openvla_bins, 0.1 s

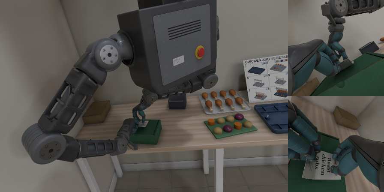R -21 156 1086, 18 89 42, -75 -15 64, 21, tips 14 28 123, 23 63 124, 6 65 124, -10 41 62. L -44 175 1014, 33 19 92, -4 98 -19, 0, tips 15 -39 123, 22 -52 124, 4 -52 125, -13 -49 120. Base. Camera 680, -18 -89 -42

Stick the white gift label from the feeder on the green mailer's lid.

128 128 128 128 128 128 74 128 128 128 128 128 128 128 128 128 128 128 128 128 128 128 128 128 128 47 128 135 128 128 121 128 128 121 128 128 118 129 128 128 128
